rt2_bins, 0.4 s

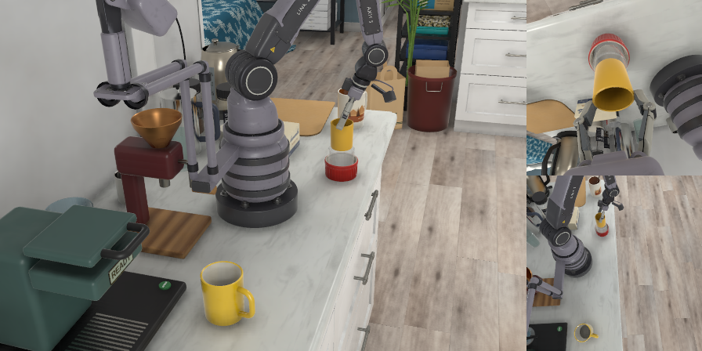R 168 218 161, -37 -1 -93, 5 -100 0, 57. Camera 451 -1235 776, -29 84 -46, 95 31 -4

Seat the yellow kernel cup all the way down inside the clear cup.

0 128 128 93 128 128 128 123
